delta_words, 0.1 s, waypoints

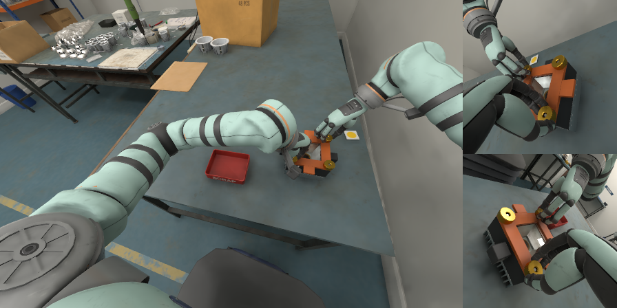R 247 378 294, -1 100 0, -99 -1 -15, 18, tips 12 24 104, 19 55 105, 3 56 105. L 130 378 229, 0 100 0, -84 0 -54, 19, tips 13 -24 104, 18 -55 105, 4 -55 104. Base. Camera 464, -9 83 56, 99 11 0

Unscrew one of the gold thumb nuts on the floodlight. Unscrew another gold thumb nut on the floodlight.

R left 1 near 1 ccw 9 tipright 1 open 3t501498500i500501500m500501500 L up 1 ccw 9 open 4t499502500i500498500m500497500 B501501500
